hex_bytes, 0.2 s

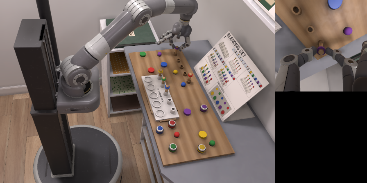R 316 1014 1343, -4 100 2, -92 -4 39, 21, tips 0 -23 175, 30 114 166, 0 21 177, -30 116 164. Base. Camera 1098, 5 73 68, 100 -7 0

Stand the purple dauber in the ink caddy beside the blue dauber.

7FD8037B6800800800F5E8008008008007CD8238008008008007CB81A800800800
